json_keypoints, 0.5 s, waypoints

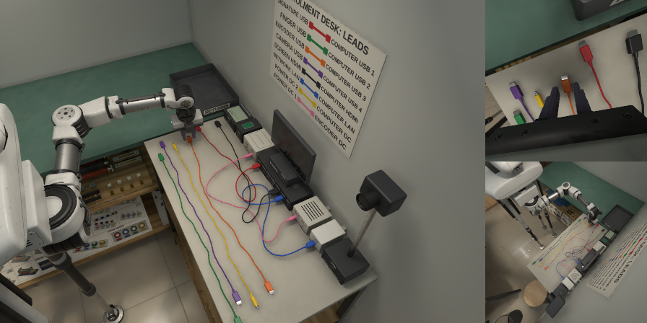R 691 351 32, 2 17 -99, 99 -12 0, 27. Base. Camera 444 -601 976, 30 59 -75, 89 -45 1
{"arm": {"points": [688.4, 330.7, 149.9, 667.9, 353.8, 31.6, 714.3, 348.4, 31.7]}, "base": [0.0, 0.0, 0.000]}

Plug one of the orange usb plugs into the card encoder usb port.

{"arm": {"points": [688.4, 330.5, 131.2, 668.1, 353.7, 12.9, 714.4, 348.2, 13.1]}, "base": [-0.1, 0.0, 0.000]}
